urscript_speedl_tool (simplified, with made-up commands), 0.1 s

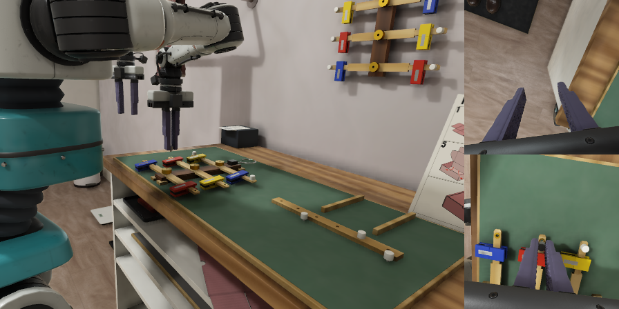R -179 211 967, 0 100 0, 81 0 58, 12. L -391 140 1223, 0 100 0, 91 0 -42, 54. Base. Camera 279, 1 23 97, 100 -4 0

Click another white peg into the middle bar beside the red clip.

right: speedl(in_tool([0.003, 0.008, 0.060, -0.01, -0.10, -0.01]), a=5)
right: rq_move(255)
left: speedl(in_tool([0.000, 0.000, 0.000, 0.00, 0.00, 0.00]), a=5)
left: rq_move(146)
set_base([0.000, 0.000, 0.00])
